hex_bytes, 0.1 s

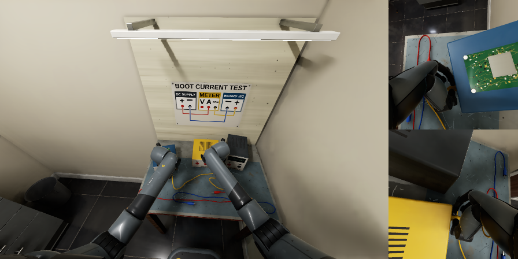R 120 709 421, -46 82 34, 72 57 -41, 0, tips 12 37 107, 25 55 110, 6 45 63, -14 43 56. L -132 709 399, 51 77 39, 63 -64 44, 0, tips 14 -36 107, 25 -55 110, 6 -45 63, -14 -42 56. Base. Camera 745, 0 68 73, 100 0 0

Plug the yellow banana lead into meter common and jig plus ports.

8007F48017D880186BFFF80080080080080080080080080080080080080080F7FE81B80978FFF9800800800800800800800800800800800800800800800
